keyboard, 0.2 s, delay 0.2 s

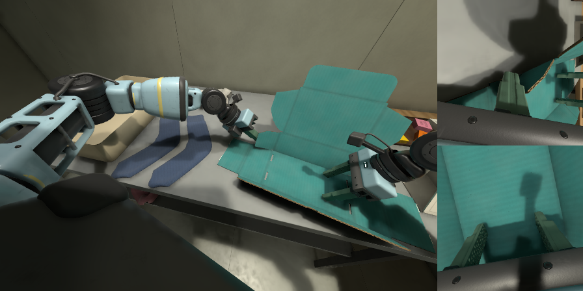R 310 373 199, -35 92 18, 46 0 89, 69. L 139 358 371, 75 65 -8, 51 -65 -56, 0. Base. Head 30 47. Camera 1191, 0 73 68, 100 0 0

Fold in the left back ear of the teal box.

L> d12 r5 s20
